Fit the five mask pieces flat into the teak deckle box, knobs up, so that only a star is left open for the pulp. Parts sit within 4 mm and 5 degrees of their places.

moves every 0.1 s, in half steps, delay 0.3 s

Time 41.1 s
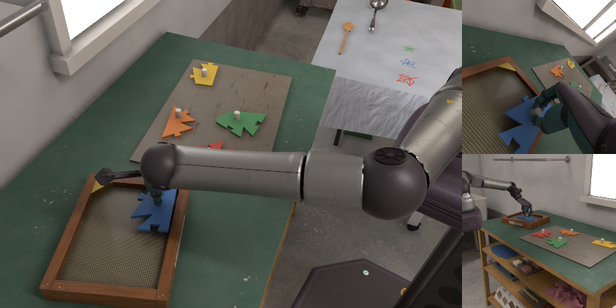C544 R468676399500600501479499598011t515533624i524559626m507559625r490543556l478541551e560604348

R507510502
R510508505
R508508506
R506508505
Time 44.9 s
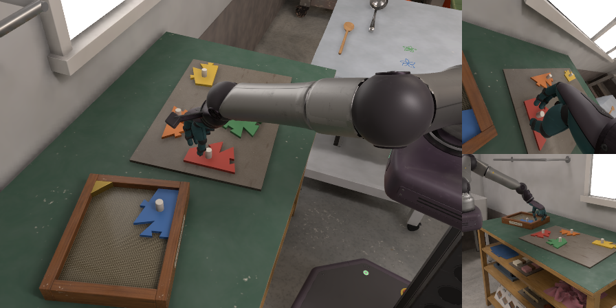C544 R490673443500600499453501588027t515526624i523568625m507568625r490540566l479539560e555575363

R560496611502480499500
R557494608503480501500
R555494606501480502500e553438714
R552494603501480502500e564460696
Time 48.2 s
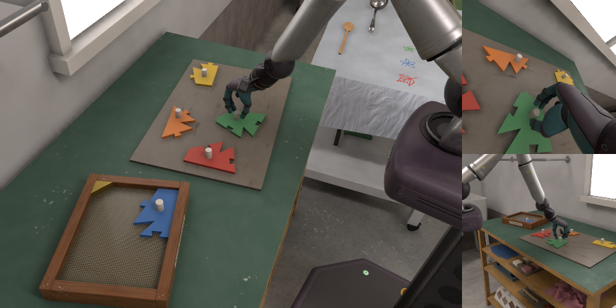C544 R514687491500600500428500570027t515526624i523568625m507568625r490540566l479539560e566554453

Rt501507498i499496499m500496499
Rt500501500i500499500m500499500r500500501l500500501
Rt500502500i500499500m500499500r500500501l500500501
Rt500504500i500498500m500498500r500501498l500501498
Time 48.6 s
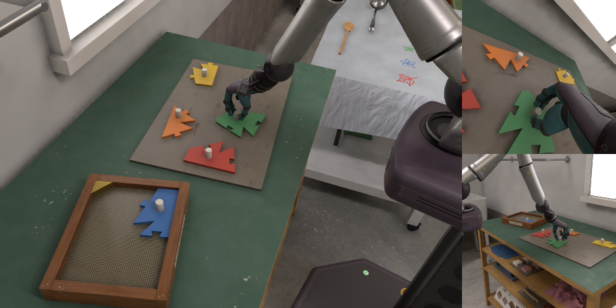C544 R514689491500600500428500570016t516533623i523564625m506565625r490540563l479539557e565556454

Rt500505499i500497499r500500497l501500497
Rt500505499i500497499m500497499r500500497l501501498
Rt500503499r500500497l500501498
Rl500500498
Rt500503499r500500497l500500498
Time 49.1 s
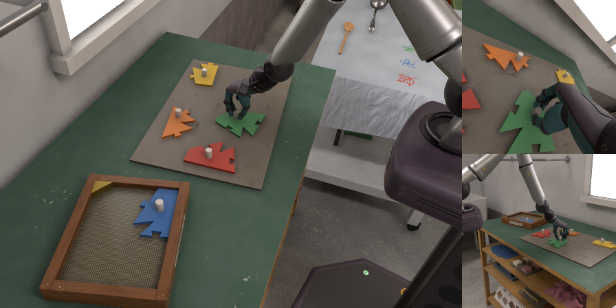C544 R514689491500600500428500570013t516535623i523563625m506563624r490541562l479540556e565556454

Rr500501498l500501498
Rm500499500
Rr500501499
Rr500501499l500500499
hold
R502492499r499501499
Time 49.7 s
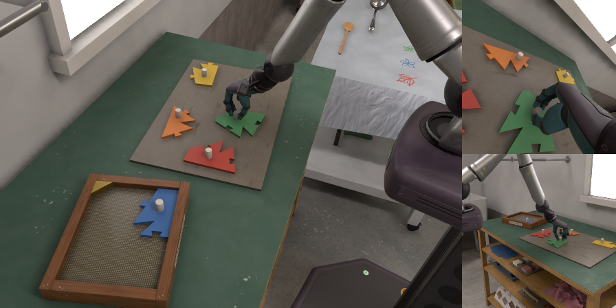C544 R514689491500600500428500570012t516535623i524562625m506562624r490542558l478541552e565556454

R502482499
R501462497
R499442496
R492428488m500498499
R481422474t501505499i499497500
R465428455500498500500r500501499
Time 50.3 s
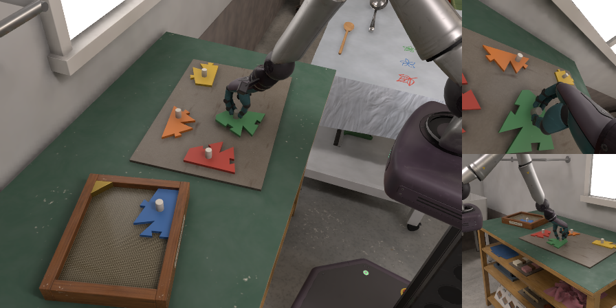C544 R514685491500600500428500570012t516535623i524562624m506563625r490542557l478541552e566553451

R451440438l500501499
R437456421m500497499
R427472410t501506498i500496499
R420482402
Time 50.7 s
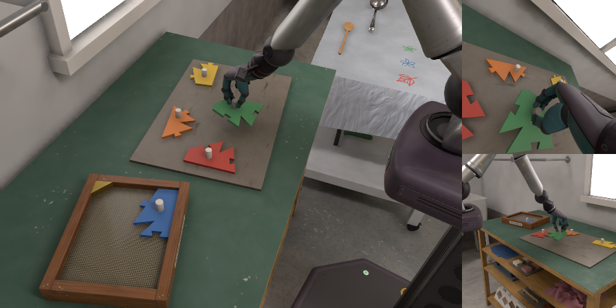C544 R510673486500600500428500569012t516535623i523562625m506562624r490543557l478541552e566545438

R419490398501498502500
R419496396
R417496398
R417498398
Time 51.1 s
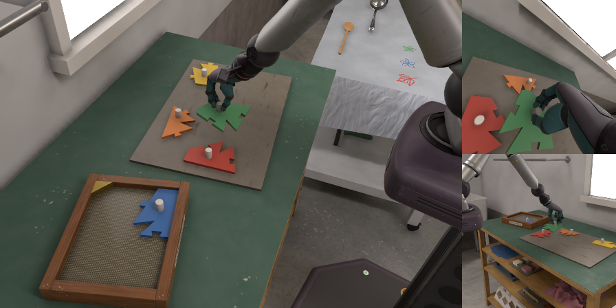C544 R498669471500600500428500569011t516535623i524561625m506562624r490543556l478542551e558547416

R417498396500498500500
R417498396
R417498398
R419498398
